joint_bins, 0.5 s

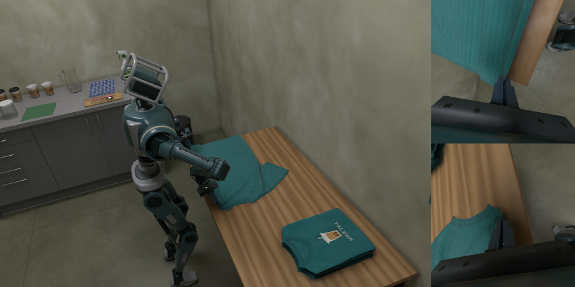R joints 75 46 -136 132 -152 93 23, 270 -294 828, 30 -48 -83, -94 0 -34, 4. L joints 64 80 -121 136 -163 54 -5, 271 302 833, 35 0 -94, -94 -1 -35, 3. Torso joints 462. Base. Camera -26 -1566 2095, 21 80 -56, 95 -31 -10

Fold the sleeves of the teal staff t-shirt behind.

127 128 128 128 128 128 128 6 127 128 128 128 127 128 128 1 128 128 128 128
